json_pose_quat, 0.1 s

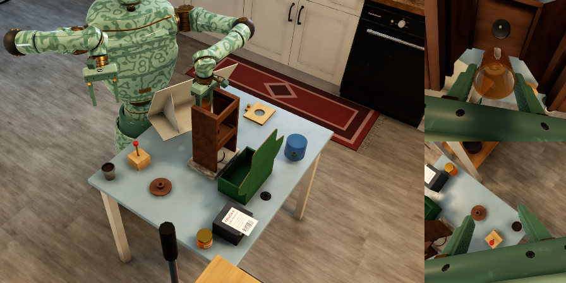R 529 -220 451, 53 -7 -84, -14 -99 0, 67. L 513 155 299, 0 0 -100, 52 -86 0, 57. Base. Camera 1701 -325 1402, -64 28 -72, 39 92 1
{"right": {"position": [0.529, -0.220, 0.451], "rotation": [0.019, 0.958, -0.069, 0.279], "gripper": 0.067}, "left": {"position": [0.513, 0.155, 0.299], "rotation": [0.001, 0.963, 0.269, -0.002], "gripper": 0.057}, "base": [0.000, 0.000, 0.000]}

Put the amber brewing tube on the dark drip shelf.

{"right": {"position": [0.528, -0.220, 0.451]}, "left": {"position": [0.545, 0.173, 0.283], "rotation": [0.003, 0.963, 0.270, 0.000], "gripper": 0.047}}
